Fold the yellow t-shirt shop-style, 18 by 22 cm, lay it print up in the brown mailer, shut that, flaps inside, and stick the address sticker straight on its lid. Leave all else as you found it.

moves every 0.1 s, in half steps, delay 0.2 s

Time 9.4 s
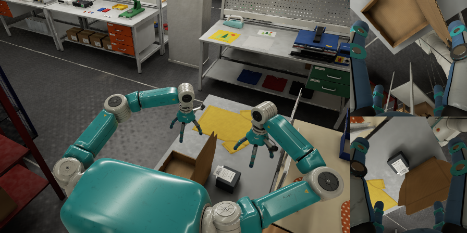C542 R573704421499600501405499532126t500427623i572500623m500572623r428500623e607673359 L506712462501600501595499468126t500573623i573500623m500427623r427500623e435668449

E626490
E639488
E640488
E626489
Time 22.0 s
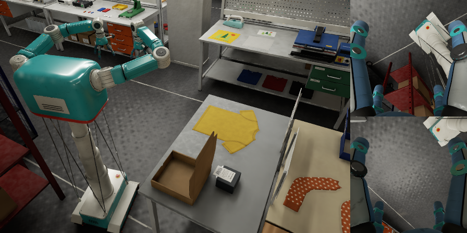C542 R437704629499600500403499525126t500427623i572500623m500572623r428500623e476673572 L368712666501600501597499475126t500573623i573500623m500427623r427500623e298668651

B555470504
B560470503
L501498502 B564470502
R499498498 B566471501
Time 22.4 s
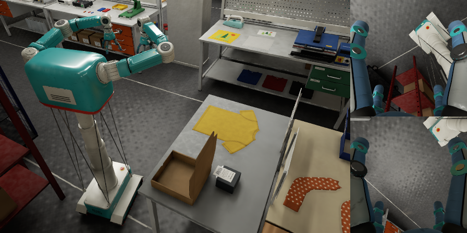C542 R447704647500600501404499529126t500427623i572500623m500572623r428500623e483673589 L379712687501600501595499470126t500573623i573500623m500427623r427500623e309668677

B568471501
B568471501
B569471501
B567472502
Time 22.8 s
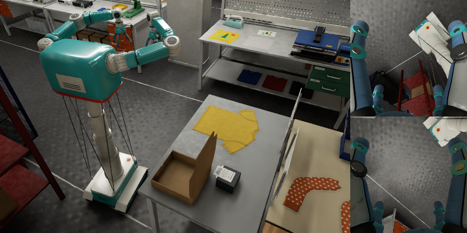C542 R460704670500600501406499535126t500427623i572500623m500572623r428500623e493673610 L395712714501600501594499465126t500573623i573500623m500427623r427500623e325668708

B566472503
B562472503
B558472504
B553472507
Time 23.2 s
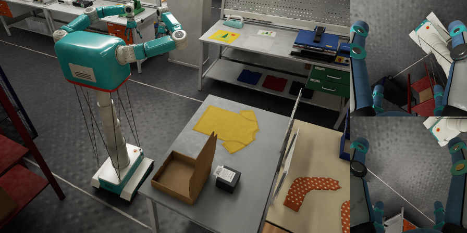C542 R475704692500600500409499541126t500427623i572500623m500572623r428500623e504673629 L412712740501600500591499459126t500573623i573500623m500427623r427500623e342668737

B548472509
B541472510
B534472511
B527472514
